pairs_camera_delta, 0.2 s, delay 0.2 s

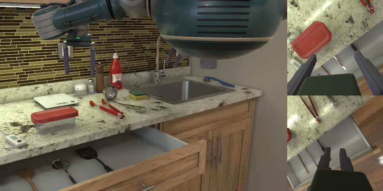R 107 -125 1053, -35 82 44, 93 37 6, 18. L -235 -89 1036, -6 93 37, 100 3 7, 80. Camera 1328, 1 -97 -26

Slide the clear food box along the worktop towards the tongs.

R: position x=-56 y=+33 z=+13 rotation rx=+8.9 ry=-7.9 rz=+13.6 grip=-18 | L: position x=-57 y=+11 z=+12 rotation rx=+6.2 ry=-7.4 rz=-0.9
